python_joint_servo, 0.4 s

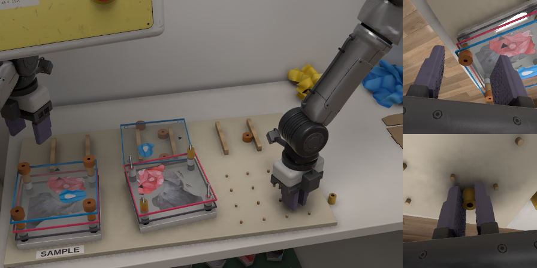R joints -43 70 -55 109 -18 -35 78, -72 -414 833, 0 0 -100, 26 -96 0, 15. L joints -25 7 -39 133 -10 -109 -10, 164 76 966, 0 0 -100, -71 -71 0, 56. Torso joints 633. Base. Camera -801 46 1628, 76 -26 -60, -33 -94 0
right.servo_j([-0.758, 1.220, -0.968, 1.909, -0.313, -0.619, 1.363])
right.gripper.move(0.015)
left.servo_j([-0.433, 0.123, -0.672, 2.323, -0.180, -1.903, -0.182])
left.gripper.move(0.056)
torso.move(0.633)
base.move(0.000, 0.000, 0.000)

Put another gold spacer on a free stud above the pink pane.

right.servo_j([-0.785, 1.253, -0.961, 1.973, -0.324, -0.656, 1.381])
right.gripper.move(0.000)
